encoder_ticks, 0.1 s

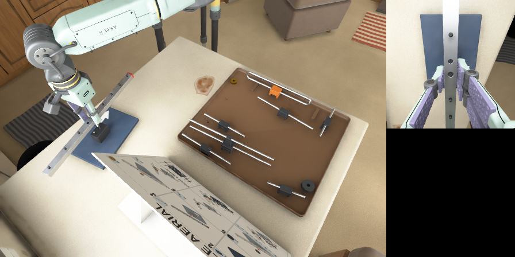R joints -1 104 98 77 74 85 -38, 705 -369 113, 0 0 -100, -59 -81 0, 19. Torso joints 618. Base. Camera 1161 -132 671, -54 6 -84, 18 98 -4
2041,3233,3168,2922,2893,3019,1614,19,618,0,0,2048

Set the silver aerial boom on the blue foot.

2043,3229,3171,2922,2896,3015,1613,9,618,0,0,2048
